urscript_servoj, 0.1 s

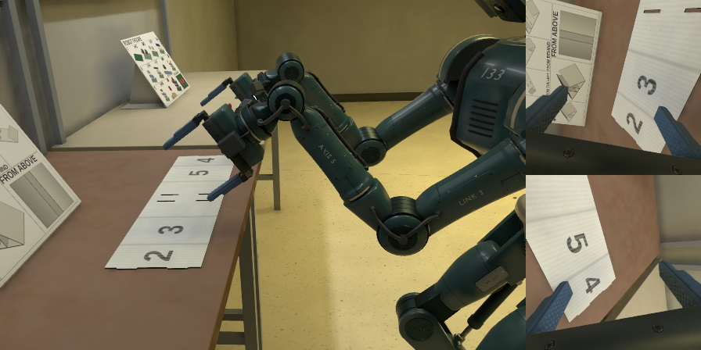R joints 50 4 -14 93 4 -87 105, 663 -165 123, 81 3 -58, 58 0 81, 110. L joints 48 -8 -4 94 -10 -88 93, 659 173 124, 82 3 -57, -57 -1 -82, 110. Torso joints 285. Base. Camera 456 958 414, 9 -93 -36, -100 -8 -4
servoj([0.8736, 0.0675, -0.2505, 1.6244, 0.0717, -1.5262, 1.8239]) # right
rq_move(0) # right
servoj([0.8305, -0.1352, -0.0620, 1.6468, -0.1669, -1.5280, 1.6299]) # left
rq_move(0) # left
set_torso([0.285])
set_base([0.000, 0.000, 0.0000])

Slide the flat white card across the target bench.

servoj([0.8748, 0.0665, -0.2516, 1.6130, 0.0702, -1.5157, 1.8226]) # right
servoj([0.8313, -0.1327, -0.0613, 1.6383, -0.1657, -1.5188, 1.6285]) # left
